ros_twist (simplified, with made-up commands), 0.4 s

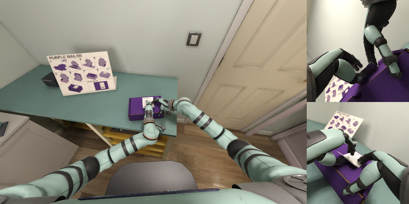R 477 -42 81, 0 52 -85, 90 38 23, 81, tips 12 -7 104, 18 86 105, 4 88 105. L 481 3 102, 80 7 -59, -59 -5 -81, 15, tips 12 -25 103, 17 -52 105, 3 -53 105. Base. Head -3 49. Camera 86 -5 622, 63 -3 -77, -5 -100 0

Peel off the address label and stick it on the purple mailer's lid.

right_twist: {linear: {x: 0.000, y: 0.000, z: 0.000}, angular: {x: 0.00, y: 0.00, z: 0.00}}
right_gripper: {position: 0.079}
right_thumb: {thumb_x: 0.000, thumb_y: 0.000, thumb_z: 0.000}
right_index: {index_x: 0.000, index_y: 0.000, index_z: 0.000}
right_middle: {middle_x: 0.000, middle_y: -0.003, middle_z: 0.000}
left_twist: {linear: {x: 0.000, y: 0.000, z: 0.000}, angular: {x: 0.00, y: 0.00, z: 0.00}}
left_gripper: {position: 0.028}
left_thumb: {thumb_x: 0.002, thumb_y: 0.009, thumb_z: 0.001}
left_index: {index_x: 0.000, index_y: 0.000, index_z: 0.000}
left_middle: {middle_x: 0.000, middle_y: 0.000, middle_z: 0.000}
cmd_vel: {linear: {x: 0.000, y: 0.000}, angular: {z: 0.000}}
head: {pan: 0.00, tilt: 0.00}
